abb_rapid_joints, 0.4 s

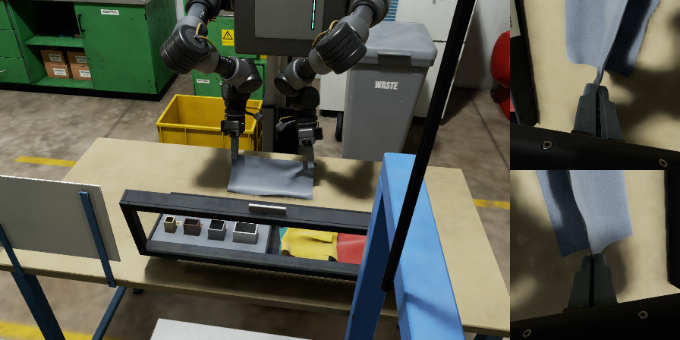R joints 85 2 -134 131 -73 -50 134, 369 -143 81, 38 2 -92, 92 -3 38, 2. L joints 88 -13 -135 121 -77 -32 135, 384 108 81, 39 18 -90, -92 9 -37, 2. Torso joints 889. Base. Camera 1513 84 884, -80 -11 -60, -14 99 0
T_ROB_R: MoveAbsJ [85.4,2.2,-134.3,131.4,-73.2,-50.4,133.9], vmax, fine, tool0;
T_ROB_R: g_MoveTo 1.7;
T_ROB_L: MoveAbsJ [88.4,-12.9,-134.9,120.7,-76.8,-32.2,135.2], vmax, fine, tool0;
T_ROB_L: g_MoveTo 1.7;
Set_torso [889.0];
Set_base [0.0,0.0,0.0];

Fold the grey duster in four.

T_ROB_R: MoveAbsJ [93.6,11.7,-125.4,131.3,-66.6,-34.1,117.6], vmax, fine, tool0;
T_ROB_R: g_MoveTo 0.0;
T_ROB_L: MoveAbsJ [97.0,-5.4,-127.7,119.8,-71.4,-19.6,121.6], vmax, fine, tool0;
T_ROB_L: g_MoveTo 0.3;
Set_torso [880.2];
